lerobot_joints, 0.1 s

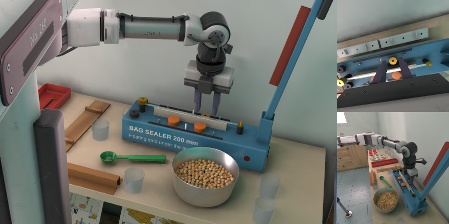R joints 1 90 91 80 -82 -86 -66, 721 -402 106, 15 -4 -99, -26 -96 0, 33. Torso joints 610. Base. Camera -300 -310 710, 85 0 -52, 4 -100 7
{"j1.pos": 1.2, "j2.pos": 90.2, "j3.pos": 90.8, "j4.pos": 80.1, "j5.pos": -82.3, "j6.pos": -85.8, "j7.pos": -66.4, "grip.pos": 30, "t1.pos": 610.1, "forward.pos": 0.0, "left.pos": 0.0, "turn_left.pos": 0.0}

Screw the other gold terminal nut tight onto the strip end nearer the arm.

{"j1.pos": 1.0, "j2.pos": 89.8, "j3.pos": 92.5, "j4.pos": 80.4, "j5.pos": -82.1, "j6.pos": -84.1, "j7.pos": -66.7, "grip.pos": 30, "t1.pos": 609.9, "forward.pos": 0.0, "left.pos": 0.1, "turn_left.pos": 0.0}
